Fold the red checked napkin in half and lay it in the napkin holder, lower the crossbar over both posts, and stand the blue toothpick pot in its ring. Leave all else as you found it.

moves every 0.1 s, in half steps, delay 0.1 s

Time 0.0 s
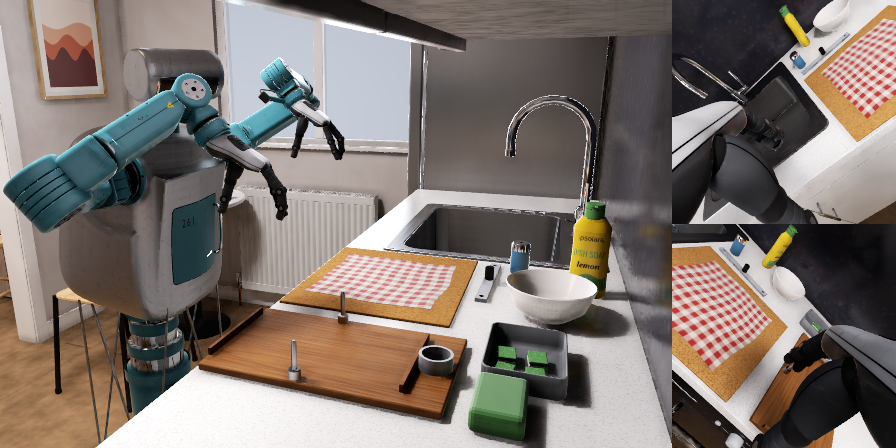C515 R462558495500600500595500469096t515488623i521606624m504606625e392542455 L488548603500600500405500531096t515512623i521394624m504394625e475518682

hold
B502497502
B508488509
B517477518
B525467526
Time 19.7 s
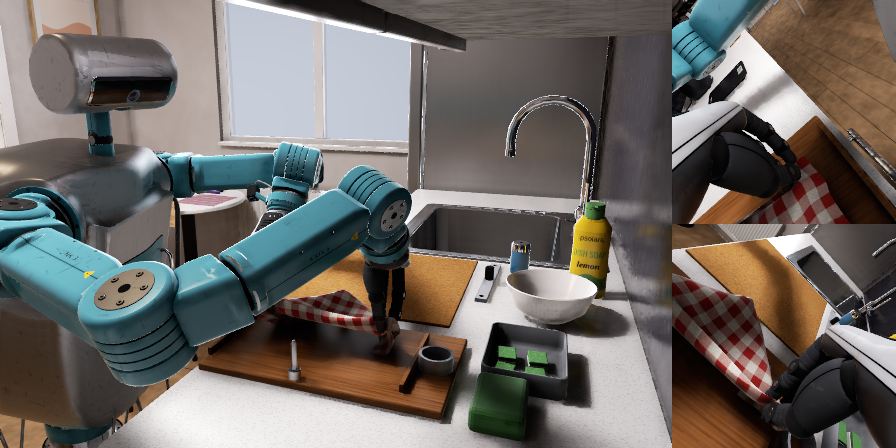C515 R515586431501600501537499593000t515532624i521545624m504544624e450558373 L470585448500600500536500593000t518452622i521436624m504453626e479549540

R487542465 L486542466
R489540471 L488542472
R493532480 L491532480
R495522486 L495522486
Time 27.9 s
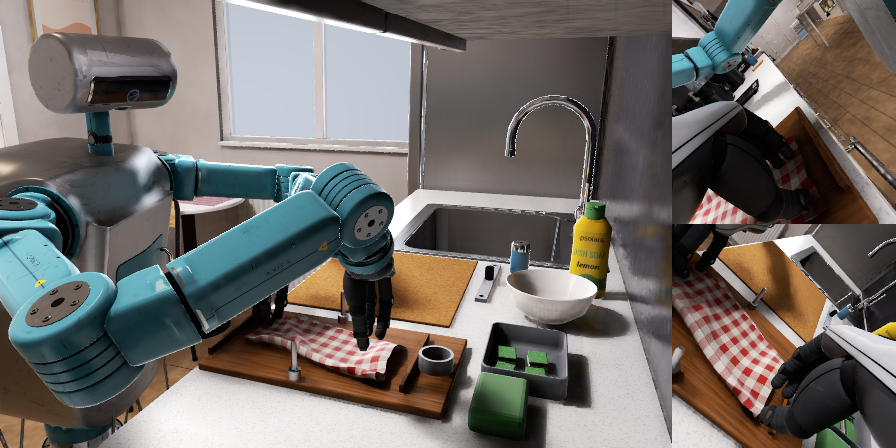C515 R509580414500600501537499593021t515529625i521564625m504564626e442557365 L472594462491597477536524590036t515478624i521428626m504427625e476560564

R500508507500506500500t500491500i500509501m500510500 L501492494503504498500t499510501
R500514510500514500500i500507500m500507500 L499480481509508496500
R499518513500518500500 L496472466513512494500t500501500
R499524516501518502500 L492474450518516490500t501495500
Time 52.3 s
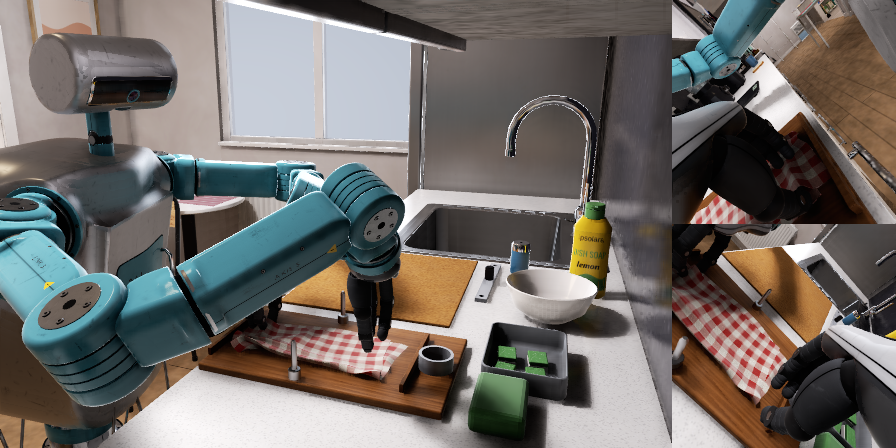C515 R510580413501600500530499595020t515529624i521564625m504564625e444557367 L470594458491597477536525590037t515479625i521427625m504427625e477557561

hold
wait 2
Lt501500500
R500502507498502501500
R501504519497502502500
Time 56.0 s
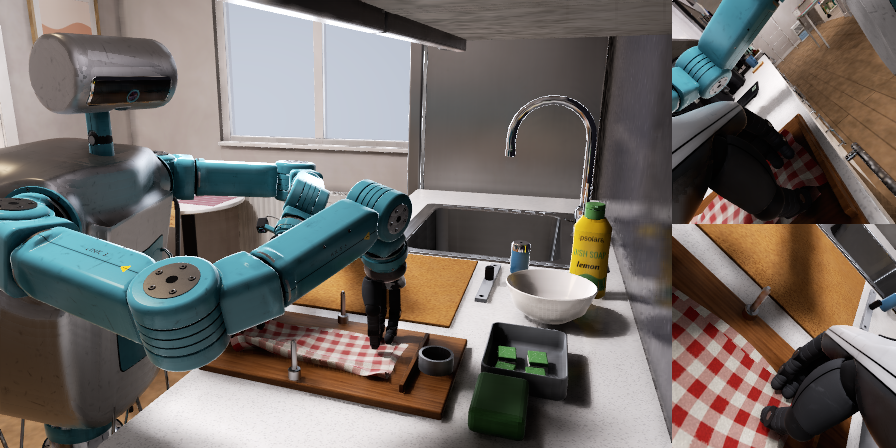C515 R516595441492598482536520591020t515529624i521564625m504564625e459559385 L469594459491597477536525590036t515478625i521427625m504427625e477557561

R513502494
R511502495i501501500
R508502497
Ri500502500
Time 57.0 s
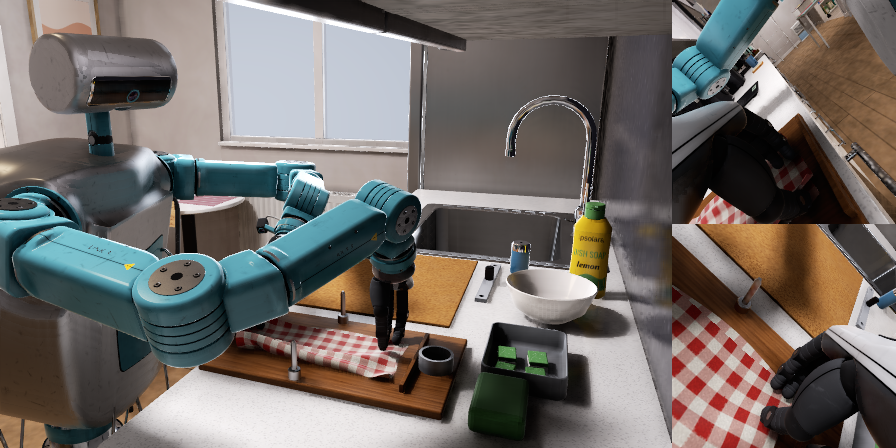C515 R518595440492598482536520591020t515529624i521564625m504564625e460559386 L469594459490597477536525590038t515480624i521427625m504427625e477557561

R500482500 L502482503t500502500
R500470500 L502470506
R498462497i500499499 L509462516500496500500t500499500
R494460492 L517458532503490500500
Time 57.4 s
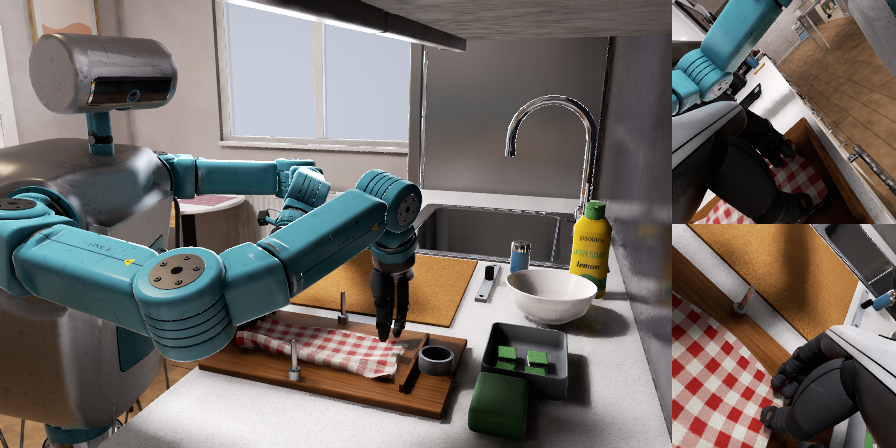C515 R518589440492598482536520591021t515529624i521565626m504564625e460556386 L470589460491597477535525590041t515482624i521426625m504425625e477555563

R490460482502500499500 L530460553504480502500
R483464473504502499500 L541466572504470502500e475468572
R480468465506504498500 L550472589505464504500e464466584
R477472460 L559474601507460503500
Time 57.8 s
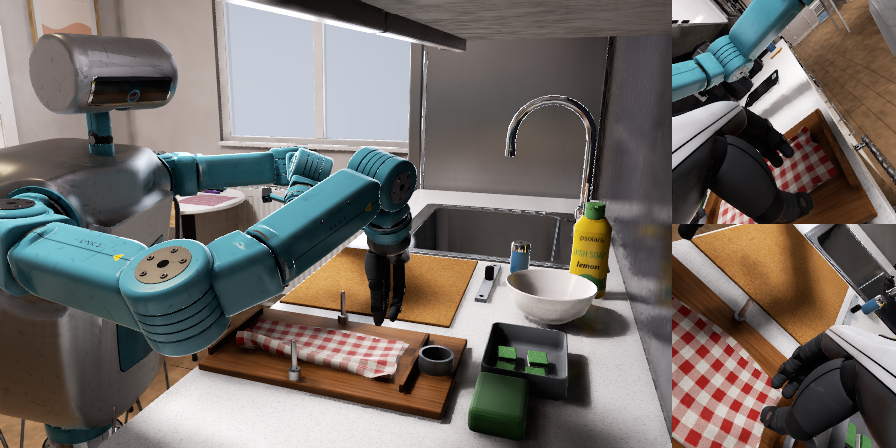C515 R515582435493599484538517591020t515529624i521564625m504564625e457554381 L478581474494597478516523596041t515481624i521426625m504425625e472549577

R476474458503502498500 L562476606508456504500
R474476460506504498500 L562476606508456504500
R474478460506504498500 L562482606508456504500
R476482458504502499500 L563486607507456503500
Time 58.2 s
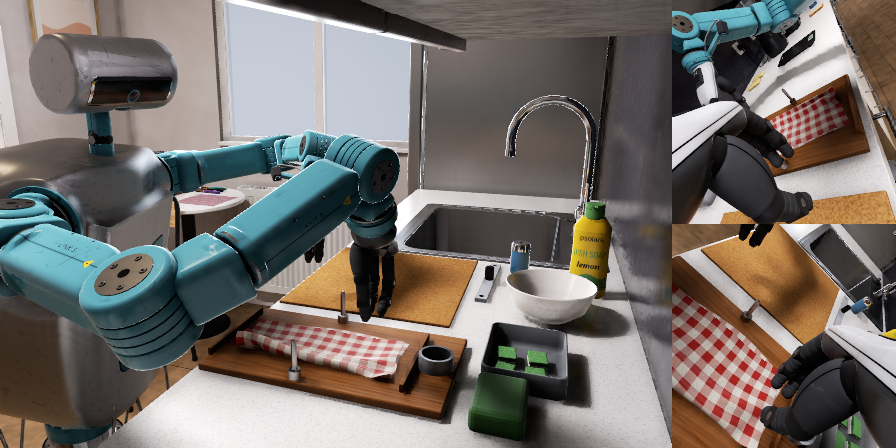C515 R510577426495599488540513591020t515529624i521564625m504564625e451554373 L492577497497598481484518597041t515481624i521426625m504425625e461545593

R476488458504502499500 L561492608507456503500e448486551
R477492460504504499500 L563496607510456503500
R477494457506504498500 L563498607510456503500
R476494458e463496468 L564500609508456504500
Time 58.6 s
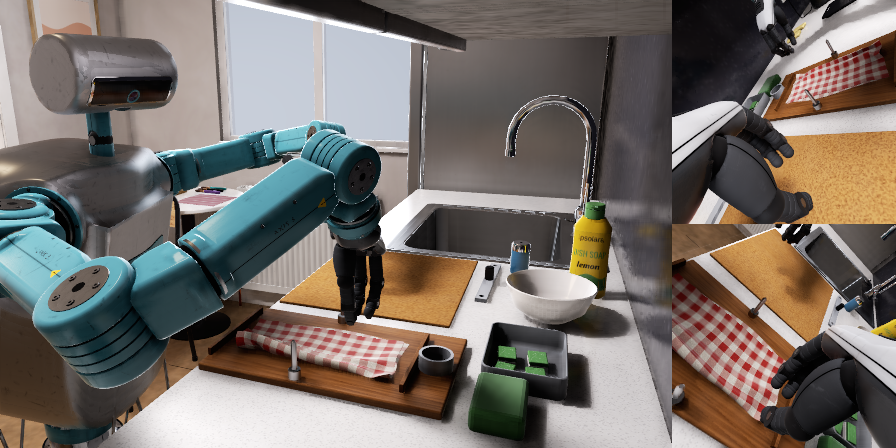C515 R505574418496600492542509590020t515529624i521564625m504564625e444554367 L505576519500599486454512588041t515481624i521426625m504425625e451544603

R477494460503502498500 L563500610507456503500
R477494460503504498500 L564500609508458501500
R476496458506504498500 L563500607510458503500
R476496458506504498500 L563500607508456504500e487488506
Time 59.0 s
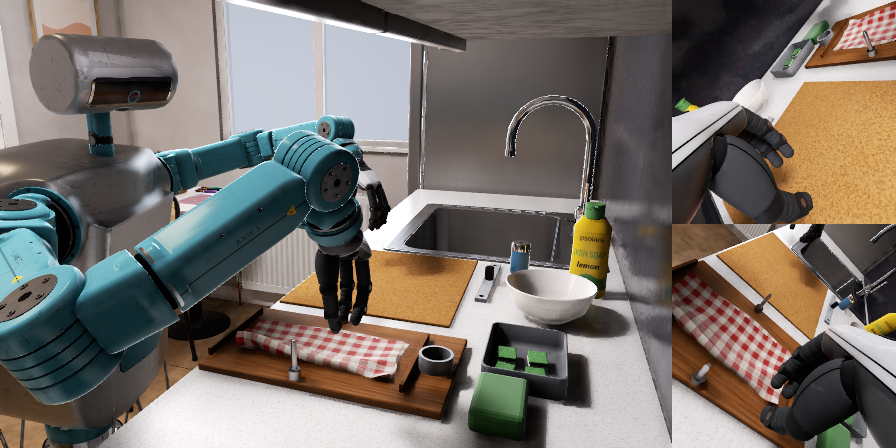C515 R500573410498600495544506589020t515529624i521564625m504564625e436554360 L518576543501600492429507570041t515481624i521426625m504425625e446544606

R477494460504502499500 L563500607507456503500e492488503
R477494460504502499500 L564498609508456501500
R478496462504502499500 L561502601508458501500
R482496464503504498500 L555502589508464501500
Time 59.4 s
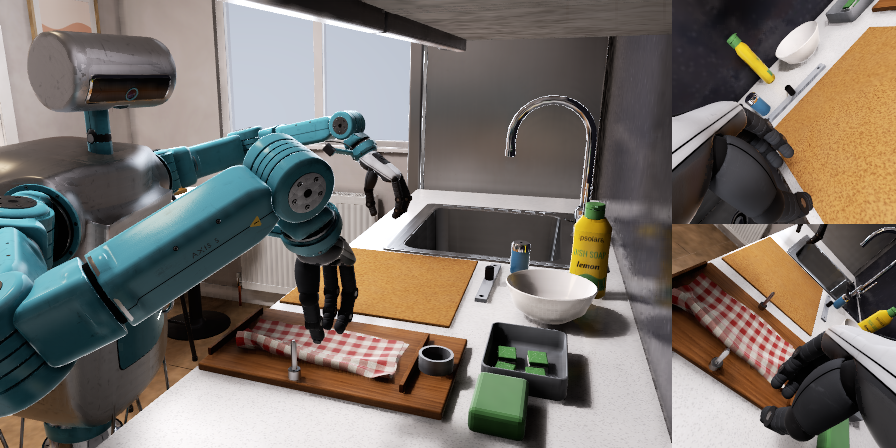C515 R495572401499600498546502589020t515529624i521564625m504564625e427553356 L532576565501600496410502544041t515481624i521426625m504425625e446543606

R483496473503502498500 L542500571506472501500
R487498482 L529500548504480502500
R493500490 L518500526503488500500
hold
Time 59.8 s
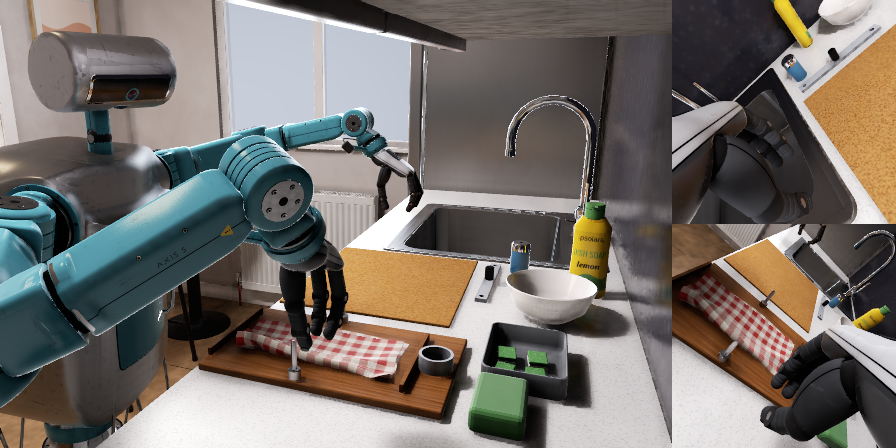C515 R492572397500600500547500588020t515529624i521564625m504564625e423553354 L538576576499600499404500530041t515481624i521426625m504425625e448542604

hold
hold
hold
B500502497
B500507487
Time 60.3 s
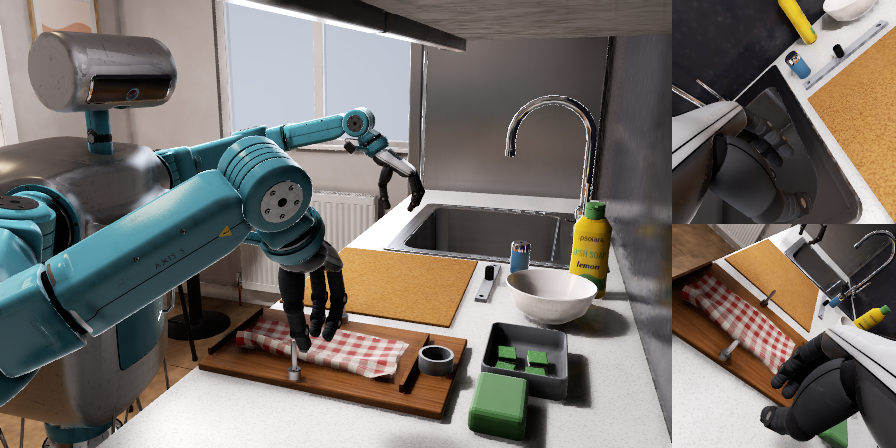C515 R492572397500600500547500588020t515529624i521564625m504564625e423553354 L539576577500600500404500529041t515481624i521426625m504425625e448542604

B501513473
B502520459
B502526448
B503530439
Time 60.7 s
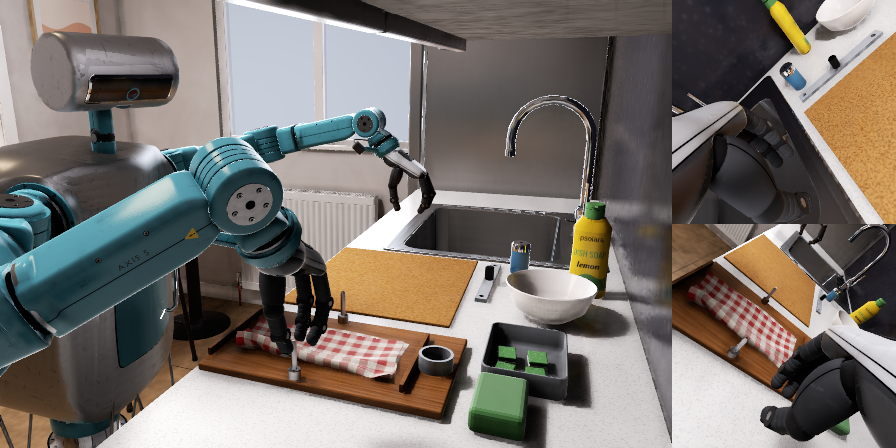C515 R486572394500600500553500585020t515529624i521564625m504564625e414553356 L546575569500600500407500536041t515481624i521426625m504425625e458542604

B503533432
R502500499 B504535428
B504535428
B504533431
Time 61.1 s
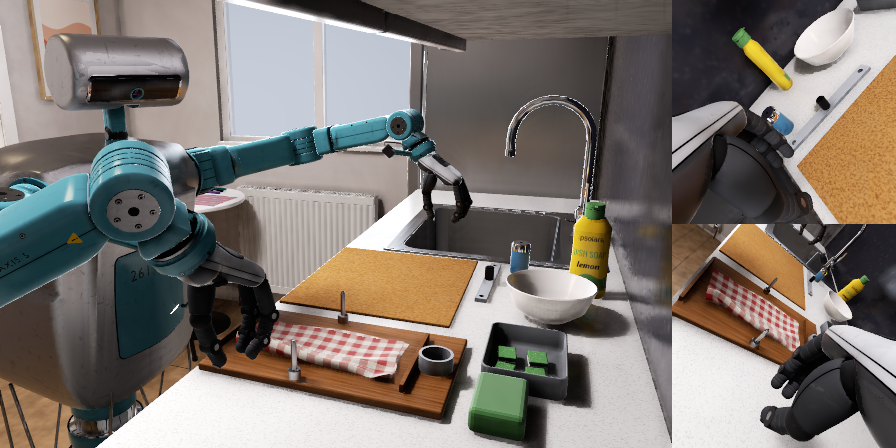C515 R466572387500600500571500570020t515529624i521564625m504564625e384553368 L564576544500600500418500557041t515481624i521426625m504425625e490542596

R500500500 B503531436
L500500500 B502527443
B502522454
B501516466
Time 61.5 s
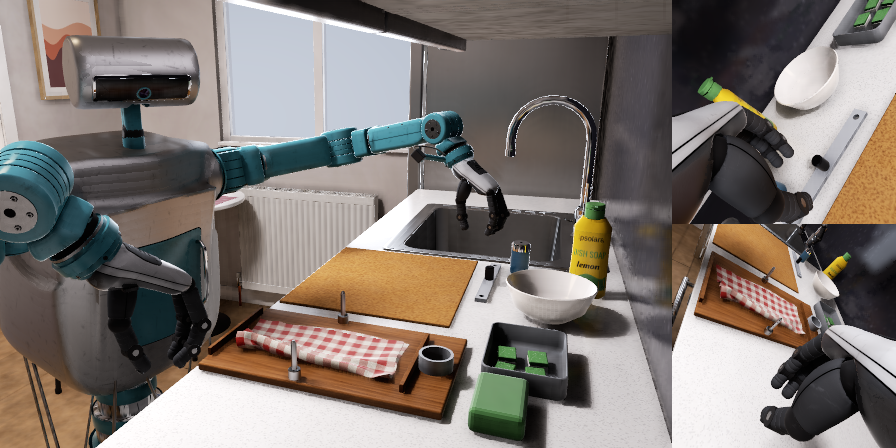C515 R448571385500600500583500555020t515529624i521564625m504564625e365553381 L574576521499600500430500571041t515481624i521426625m504425625e510542587

B501510480
hold
hold
hold
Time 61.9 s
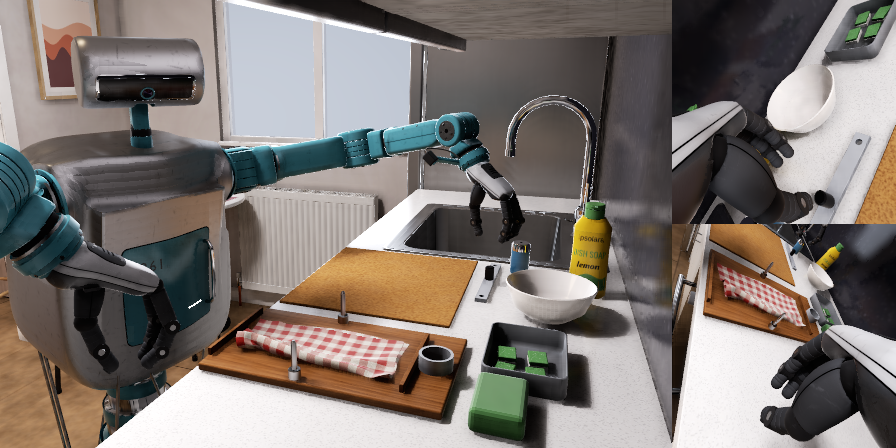C515 R444572385500600500586500551020t515529624i521564625m504564625e362553384 L577576514500600500434500575041t515481624i521426625m504425625e514542584

hold
hold
L501512502
L501524504
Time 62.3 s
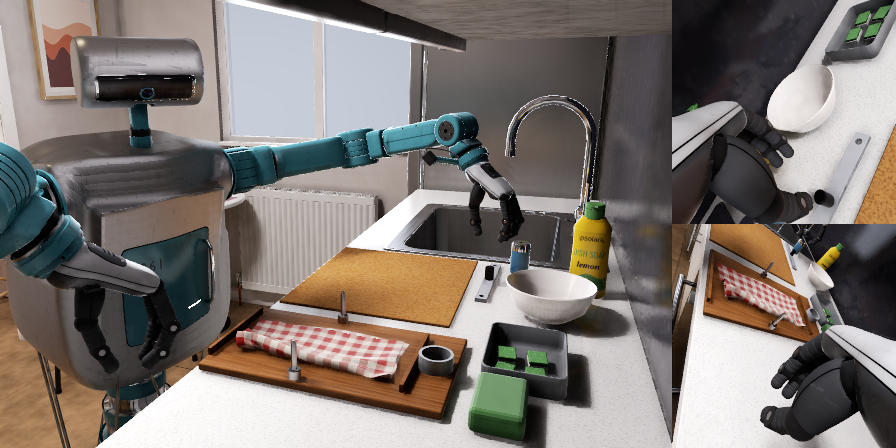C515 R444572385500600500586500551020t515529624i521564625m504564625e362553384 L577576514500600500433500575041t515481624i521426625m504425625e514542585

L502544506
L503558508
L503564508
L502558506
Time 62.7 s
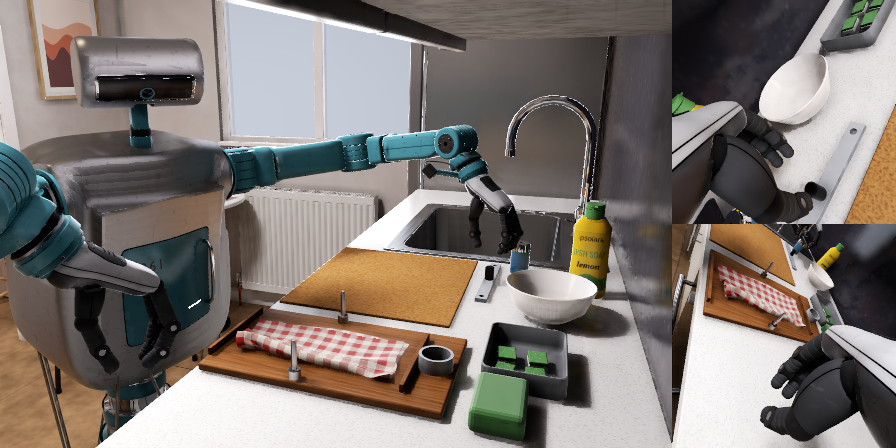C515 R444572385500600500586500551020t515529624i521564625m504564625e362553384 L577584515500600500434500575041t515481624i521426625m504425625e513545586

L501548502
L500536500
L500524500
L500512500
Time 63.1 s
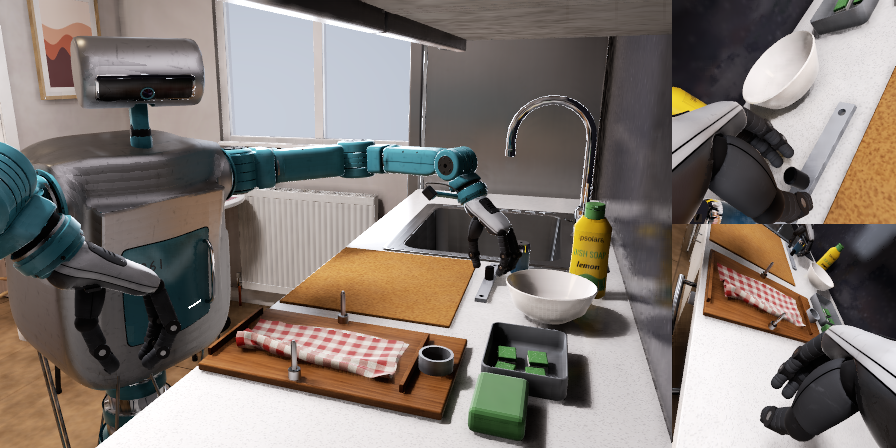C515 R444572385500600500586500551020t515529624i521564625m504564625e362553384 L577594516500600500434500575041t515481624i521426625m504425625e513549587

L500506500
hold
hold
hold
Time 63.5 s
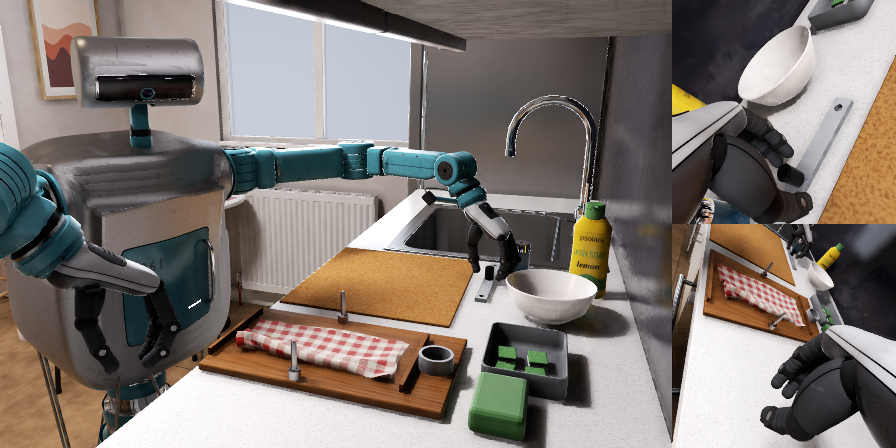C515 R444572385500600500586500551020t515529624i521564625m504564625e362553384 L577596516500600500434500575041t515481624i521426625m504425625e513550587

Lt500496500i500505500m500505500
hold
Lt500496500i500505500m500505500
Lt500497500i500505500m500505500
Lt500497500i500505500m500505500
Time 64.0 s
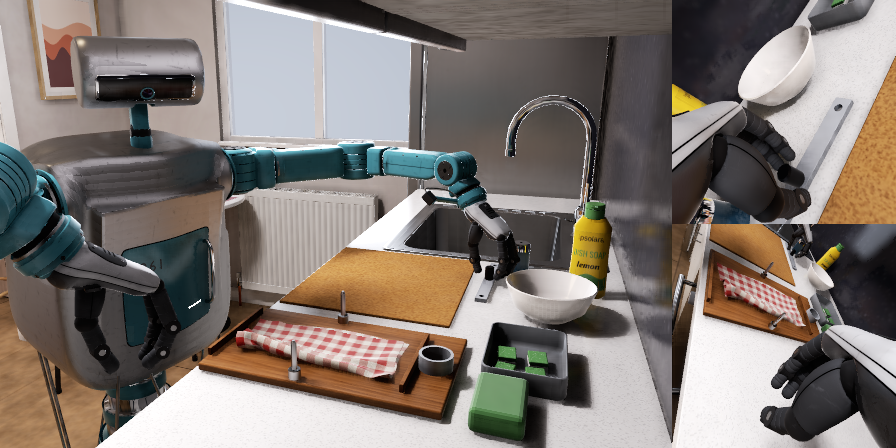C515 R444572385500600500586500551020t515529624i521564625m504564625e362553384 L577596516500600500434500575031t515477624i521431625m504431625e513550587

Lt500497500i500505500m500505500
Lt500497500i500506500m500505500
Lt500496500i500505500m500505500
Li500506500m500505500
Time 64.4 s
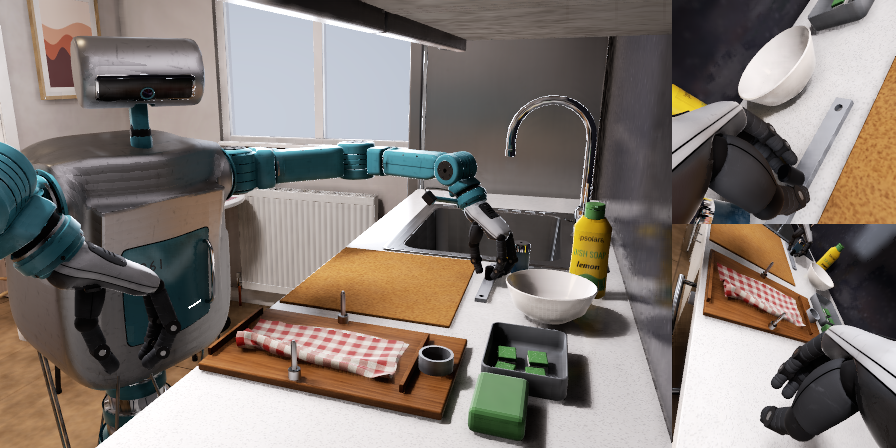C515 R444572385500600500586500551020t515529624i521564625m504564625e362553384 L577596516500600500434500575022t515474624i521437626m504437625e513550587

Lt500496500i500506500m500505500
Lt500496500i500506500m500505500
Lt500496500i500501499m500506499
Lt500496500m500506499
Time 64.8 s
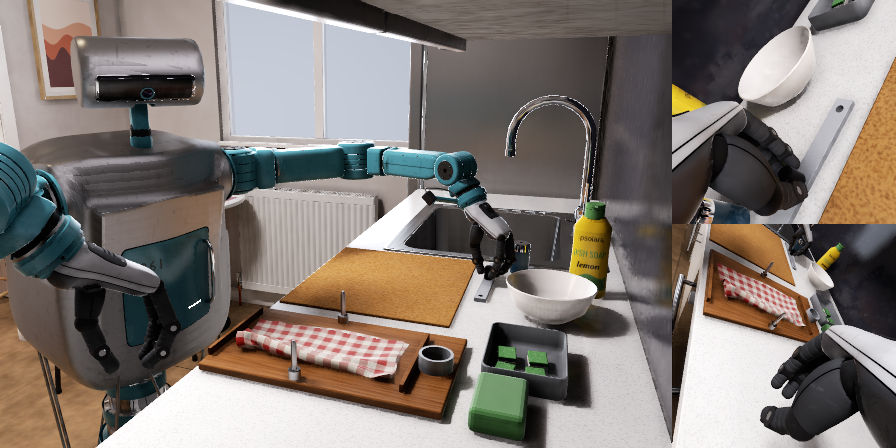C515 R444572385500600500586500551020t515529624i521564625m504564625e362553384 L577596516500600500434500575012t515470624i522443626m504443626e513549587

Lt500498500i499504499m500501500
Lt500493498i499508498m501502499
Lt501490497i499510498m501503498
Li500508498
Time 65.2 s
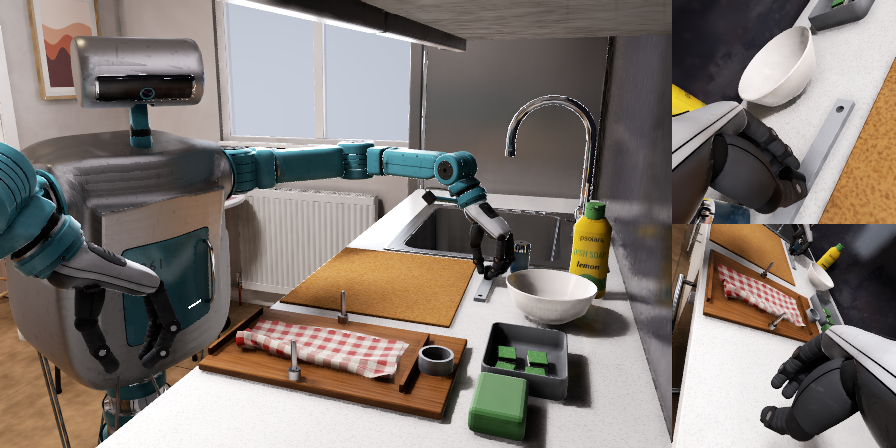C515 R444572385500600500586500551020t515529624i521564625m504564625e362553384 L577596516500600500434500575010t515469624i521444626m504444626e513549587

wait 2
L500494500t500490497i499508497
L499486498
L494472495
L486460488t501488496i499509496m500504498
